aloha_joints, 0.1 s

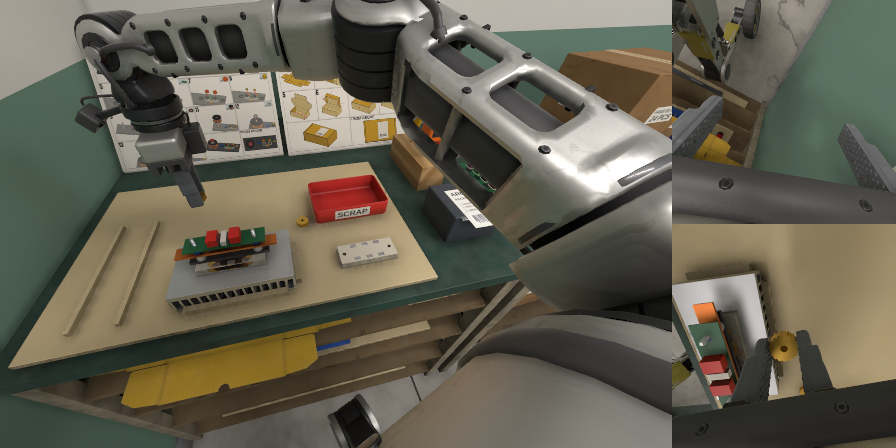R joints 107 4 -107 59 -67 86 -26, 527 -7 143, -1 0 -100, 98 -20 -1, 25. L joints 132 -2 47 142 33 79 29, 20 375 246, 0 0 -100, 0 100 0, 110. Torso joints 283. Base. Head -30 45. Camera 110 -41 409, 61 -36 -70, -51 -86 0
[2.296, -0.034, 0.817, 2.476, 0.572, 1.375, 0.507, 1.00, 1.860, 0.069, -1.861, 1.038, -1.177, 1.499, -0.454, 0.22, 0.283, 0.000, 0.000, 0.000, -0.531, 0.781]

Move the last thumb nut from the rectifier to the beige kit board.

[2.296, -0.033, 0.819, 2.479, 0.574, 1.372, 0.506, 1.00, 1.790, 0.041, -1.926, 0.959, -1.190, 1.426, -0.418, 0.00, 0.284, 0.000, 0.000, 0.000, -0.531, 0.781]
